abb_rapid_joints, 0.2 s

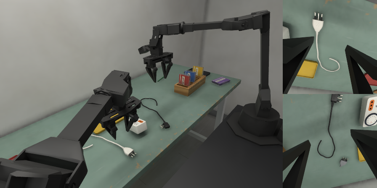R joints 19 13 83 5 88 22, 444 -319 207, -8 6 -100, 5 100 5, 66. L joints 61 46 40 -7 91 60, 361 -11 139, 13 2 -99, 0 100 2, 52. Camera -25 251 532, 63 -61 -48, -71 -70 -5
T_ROB_R: MoveAbsJ [19.2,13.0,82.6,4.6,87.7,21.7], vmax, fine, tool0;
T_ROB_R: g_MoveTo 66.0;
T_ROB_L: MoveAbsJ [60.6,46.4,40.4,-7.4,90.6,60.4], vmax, fine, tool0;
T_ROB_L: g_MoveTo 52.0;

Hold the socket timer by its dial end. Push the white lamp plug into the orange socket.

T_ROB_R: MoveAbsJ [22.3,19.5,76.6,6.5,88.5,25.6], vmax, fine, tool0;
T_ROB_L: MoveAbsJ [61.4,49.7,37.5,-9.1,89.3,62.3], vmax, fine, tool0;
